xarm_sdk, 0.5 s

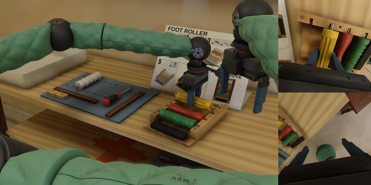R 602 -497 249, 1 0 -100, -48 -88 -1, 110. L 849 -270 65, 0 0 -100, -100 9 0, 39. Base. Camera -125 -674 611, 75 50 -44, 56 -83 0
right.set_servo_cartesian([602.3, -497.0, 249.3, -179.7, -0.3, -28.4])
right.set_gripper_position(850)
left.set_servo_cartesian([848.9, -270.4, 65.3, -179.8, 0.1, -95.3])
left.set_gripper_position(301)
base.move(0.0, 0.0, 0.0)

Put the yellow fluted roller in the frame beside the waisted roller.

right.set_servo_cartesian([603.1, -497.3, 248.7, -179.6, -0.3, -28.4])
left.set_servo_cartesian([849.4, -271.6, 34.2, -179.8, 0.0, -95.3])
left.set_gripper_position(11)
